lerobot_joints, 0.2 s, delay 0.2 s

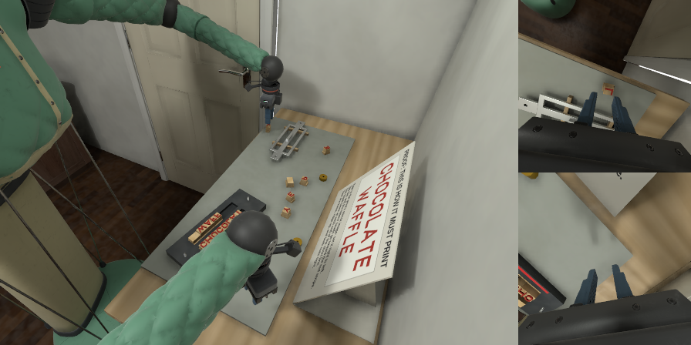R joints 47 51 -65 111 -118 89 21, 674 -249 84, 0 0 -100, 55 -84 0, 28. L joints 49 66 -68 102 71 -78 19, 695 481 76, -1 0 -100, 26 96 -1, 28. Torso joints 870. Base. Camera 697 -542 709, -3 74 -67, 100 5 1
{"right_j1.pos": 46.9, "right_j2.pos": 50.7, "right_j3.pos": -65.4, "right_j4.pos": 111.1, "right_j5.pos": -118.1, "right_j6.pos": 89.2, "right_j7.pos": 21.4, "right_grip.pos": 25, "left_j1.pos": 49.0, "left_j2.pos": 66.4, "left_j3.pos": -67.8, "left_j4.pos": 101.9, "left_j5.pos": 71.4, "left_j6.pos": -77.7, "left_j7.pos": 19.0, "left_grip.pos": 25, "t1.pos": 869.6, "forward.pos": 0.0, "left.pos": 0.0, "turn_left.pos": 0.0}

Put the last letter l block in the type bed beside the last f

{"right_j1.pos": 46.9, "right_j2.pos": 50.7, "right_j3.pos": -65.4, "right_j4.pos": 111.2, "right_j5.pos": -118.1, "right_j6.pos": 89.2, "right_j7.pos": 21.4, "right_grip.pos": 25, "left_j1.pos": 48.7, "left_j2.pos": 66.4, "left_j3.pos": -67.7, "left_j4.pos": 101.3, "left_j5.pos": 71.1, "left_j6.pos": -77.2, "left_j7.pos": 20.0, "left_grip.pos": 25, "t1.pos": 869.6, "forward.pos": 0.0, "left.pos": 0.0, "turn_left.pos": 0.0}
